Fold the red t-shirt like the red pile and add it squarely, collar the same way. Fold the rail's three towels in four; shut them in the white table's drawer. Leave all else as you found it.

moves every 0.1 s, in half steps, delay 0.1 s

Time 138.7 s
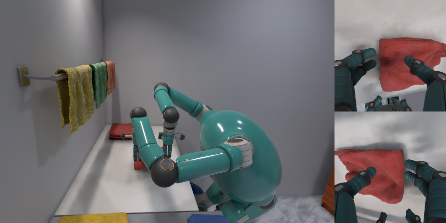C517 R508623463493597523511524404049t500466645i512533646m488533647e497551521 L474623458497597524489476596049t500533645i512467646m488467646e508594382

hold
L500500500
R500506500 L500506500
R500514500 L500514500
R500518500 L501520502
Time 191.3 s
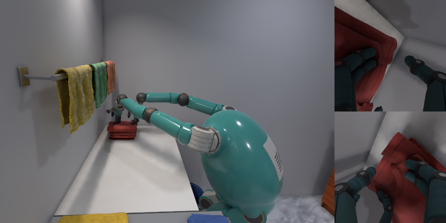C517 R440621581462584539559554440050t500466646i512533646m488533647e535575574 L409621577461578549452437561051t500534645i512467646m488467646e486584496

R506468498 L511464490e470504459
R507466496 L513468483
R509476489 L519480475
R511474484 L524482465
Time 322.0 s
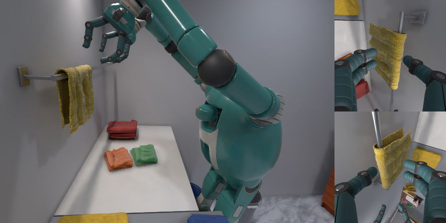C517 R444503446448573456578561510046t500468645i512531646m488531647e508487533 L451502393438579496422438490045t500531645i512470647m488469646e535508372

R490500495502502499500t500507499i500495500m500494499 L489500497t500493499i500505499m500505499
R484502490t500501500i500500501m500499500 L482504497t500499500i500501500m500501500
R479506486504502499500t500508498i500494499m500493499 L475510496501502497500t500493498i500506499m500506499
R474508485506504498500t500499500i500499500m500499500 L471510495t500501501i500500501m500501501
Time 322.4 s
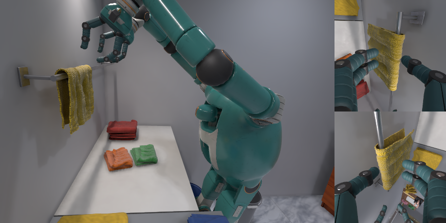C517 R442503445448574457579561509039t500472645i512529646m488528646e507487530 L449502393438579496422438490039t500528645i512472646m488472646e535507373

R472510484506504500500t500499501 L469512496502502499500t500497500i500502500m500502500
R471512482504504501500t500497501 L469514496502502499500t500503501i500499500m500499500
R471514482506504498500 L468516494503500497500i500499500m500499500
R471518482506504498500 L467520496503500497500
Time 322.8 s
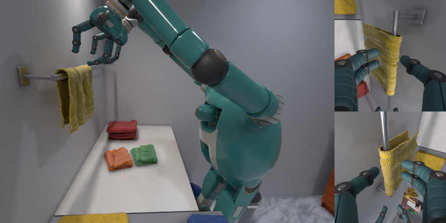C517 R436506442448576461580560510038t500472645i512527646m488527646e505489521 L442505392440580498421440490036t500527645i512473646m488473646e532507377

R471520482504504501500 L468522498t500501500
R473520483 L472524499500502500500
R477522487502500499500 L475524500
R481524487 L478526499
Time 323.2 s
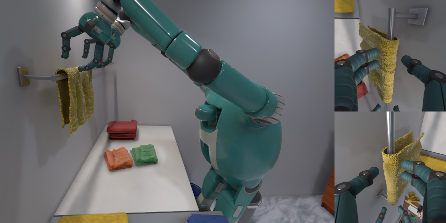C517 R429510438447578465580559510039t500471645i512527646m488527646e504493511 L435510391441581500420441490039t500529645i512473646m488473646e529507383

R484524489 L481524500
R487522492 L485522501
R489520493 L487520500
R492516494 L489518499
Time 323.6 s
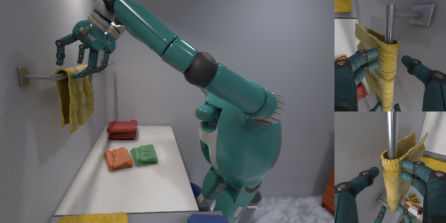C517 R425515436448578466581558510039t500471645i512527646m488527646e503497507 L431515391441581500420441490039t500529645i512473646m488473646e528510384

hold
R497502499
R500500500
hold
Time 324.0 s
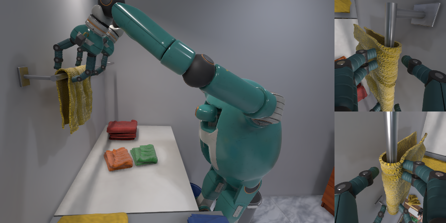C517 R424517435448578466580559510039t500471645i512527646m488527646e502498506 L430518391441581500420441490039t500529645i512473646m488473646e527511385

hold
hold
hold
hold
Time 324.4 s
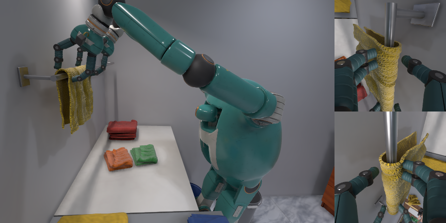C517 R424517435448578466580558510039t500471645i512527646m488527646e502498507 L430517391441581500420441490039t500529645i512473646m488473646e527511385

hold
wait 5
Rt500505500i500496500m500496500 Lt500495500i500505500m500504500
hold
Rt500505500i500496500m500496500 L503502501i500505500m500504500
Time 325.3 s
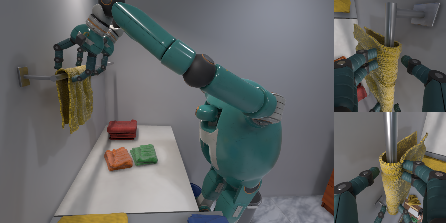C517 R424517435448578466580558510035t500474645i512526646m488525646e502498507 L430517391441581500420441490035t500526645i512474646m488474646e527511385

Rt500505500i500496500m500496500 Lt500496500i500505500m500504500
R502500499t500505500i500496500m500496500 L500500500t500496500i500505500m500504500
Rt500505500i500495500m500496500 Lt500496500i500505500m500504500
R500500500t500505500i500495500m500496500 Lt500496500i500505500m500504500
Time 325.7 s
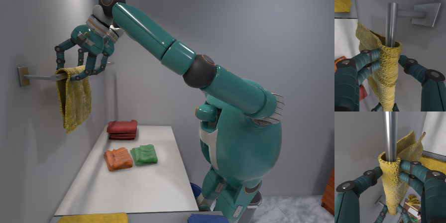C517 R425517435448578466581558510025t500480645i512522647m488521646e502498507 L430518391441581500420441490025t500521645i512480647m488479646e527511384

Rt500505500i500495500m500496500 L500500500t500496500i500505500m500504500
Rt500505500i500494500m500495500 Lt500496500i500506500m500505500
Rt500505500i500493499m500495500 Lt500496500i500506499m500505500
Rt500506500i500492499m500494500 Lt500495500i500507499m500505500
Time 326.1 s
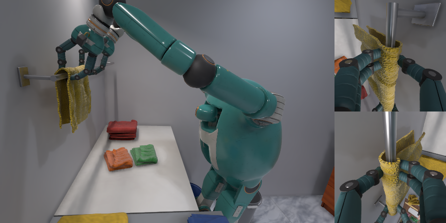C517 R425517435448578466580559510020t500483646i512521648m488519647e502498507 L430517391441581500420441490019t500518646i512482648m488482647e527511384

Rt500501499i500497499m500493499 Lt500495500i500503499m500506500
Rm500492499 Lt500499500m500507500
Rt500507498i500494498m500495498 Lt500499499m500505499
Rt500511497i500491497m500493497 Lt500494498i500507498m500506498
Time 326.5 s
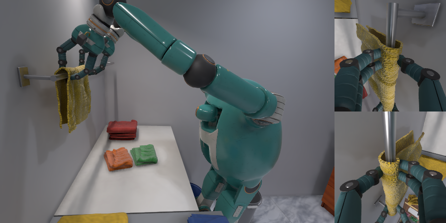C517 R425517435448578465581558510020t500482646i512520648m488518648e502498507 L431517391441581500420441490018t500518647i512482648m488483648e527511384

Rt500514495i500489496m500491496 Lt500490496i500509497m500508496
Lt500487496i500510497m500510496
hold
Rm500490497 L497504499t500489496
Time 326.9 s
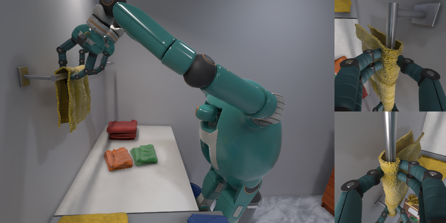C517 R425517435448578465580559510018t500484646i512520648m488518647e502498507 L431517391441581500420441490015t500515646i512483647m488484647e527511384

R500502500e505492503
Li500509497
R500502500 L496510499
hold
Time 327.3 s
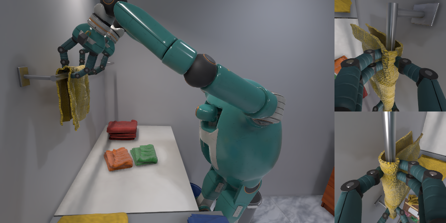C517 R425517435448578465580559510018t500483646i512520647m488517647e503497507 L431517391441580500420441490008t500511644i512485647m488486646e527511384

R500502500
hold
Ri500490497
hold
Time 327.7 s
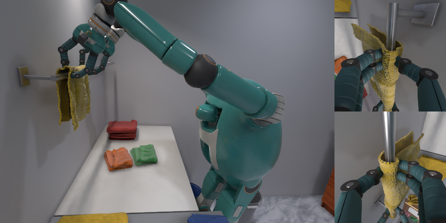C517 R425517435447578465580559510018t500483647i512519647m488517647e502497507 L431517391441580500420441490008t500511644i512485647m488487646e527511383

hold
hold
hold
R500500500 L497508499
